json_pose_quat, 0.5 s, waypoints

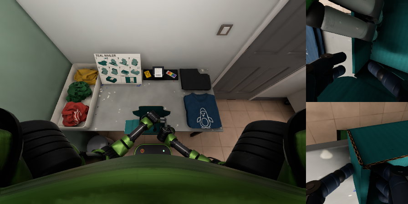R 307 -96 40, 38 20 -90, -5 98 19, 4, tips 0 -12 143, 12 9 145, -12 10 145. L 355 -75 89, 14 -60 -79, 9 80 -59, 34, tips 0 26 145, 12 -25 147, -12 -25 147. Base. Head 0 65. Camera 93 -1 1022, 43 0 -91, 0 -100 0
{"right": {"position": [0.307, -0.096, 0.040], "rotation": [0.197, -0.004, 0.975, 0.100], "gripper": 0.004, "thumb": [0.000, -0.012, 0.143], "index": [0.012, 0.009, 0.145], "middle": [-0.012, 0.010, 0.145]}, "left": {"position": [0.355, -0.075, 0.089], "rotation": [0.082, 0.018, 0.946, -0.314], "gripper": 0.034, "thumb": [0.000, 0.026, 0.145], "index": [0.012, -0.025, 0.147], "middle": [-0.012, -0.025, 0.147]}, "base": [0.000, 0.000, 0.000], "head": [0.002, 1.131]}

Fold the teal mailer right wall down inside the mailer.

{"right": {"gripper": 0.000, "thumb": [0.000, 0.007, 0.134], "index": [0.012, -0.002, 0.140], "middle": [-0.012, -0.008, 0.136]}, "left": {"position": [0.359, -0.087, 0.055], "rotation": [0.082, 0.025, 0.945, -0.316]}, "head": [0.001, 1.128]}
